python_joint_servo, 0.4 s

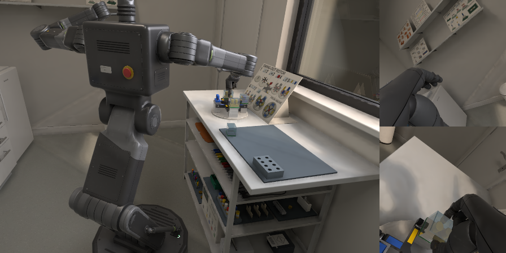R joints 73 35 -83 56 86 -43 -10, 649 -243 931, 1 0 -100, 88 47 1, 21, tips 15 22 124, 15 70 125, 7 45 63, -10 42 56, -22 42 51. L joints 57 83 -29 132 29 -111 71, 374 502 1273, 33 47 -82, -47 -67 -57, 96, tips 15 12 123, 21 -106 124, 4 -106 125, -13 -107 122, -28 -104 102. Torso joints 377. Base. Camera -824 -608 1367, 84 35 -41, 40 -91 4
right.servo_j([1.278, 0.609, -1.446, 0.973, 1.507, -0.752, -0.179])
right.gripper.move(0.021)
right.move_thumb(0.015, 0.022, 0.124)
right.move_index(0.015, 0.070, 0.125)
right.move_middle(0.007, 0.045, 0.063)
right.move_ring(-0.010, 0.042, 0.056)
right.move_little(-0.022, 0.042, 0.051)
left.servo_j([1.001, 1.447, -0.498, 2.300, 0.499, -1.937, 1.235])
left.gripper.move(0.096)
left.move_thumb(0.015, 0.012, 0.123)
left.move_index(0.021, -0.106, 0.124)
left.move_middle(0.004, -0.106, 0.125)
left.move_ring(-0.013, -0.107, 0.122)
left.move_little(-0.028, -0.104, 0.102)
torso.move(0.377)
base.move(0.000, 0.000, 0.000)

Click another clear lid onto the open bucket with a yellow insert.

right.servo_j([1.250, 0.596, -1.446, 0.946, 1.513, -0.734, -0.204])
right.gripper.move(0.006)
right.move_thumb(0.018, 0.047, 0.117)
right.move_index(0.019, 0.046, 0.117)
right.move_ring(-0.011, 0.042, 0.056)
right.move_little(-0.021, 0.041, 0.052)
left.servo_j([1.007, 1.434, -0.500, 2.295, 0.490, -1.944, 1.224])
